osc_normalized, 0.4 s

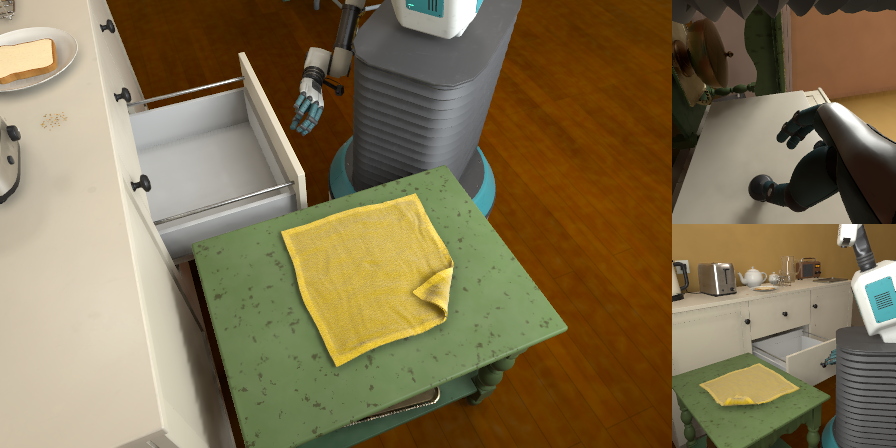R 251 -274 480, 82 -18 -55, 47 76 45, 48, tips 15 15 124, 23 78 125, 6 78 125, -10 40 66, -21 39 59. Camera 1096 311 1383, -53 -29 -80, -48 88 0

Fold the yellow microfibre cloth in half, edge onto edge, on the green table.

[0.244, 0.449, 0.251, 0.005, -0.168, 0.500, 0.00, 0.000, 0.000, 0.000, 0.000, 0.000, 0.000, 0.000, 0.000, 0.000, 0.000, 0.000, 0.000, 0.000, 0.000, 0.000]
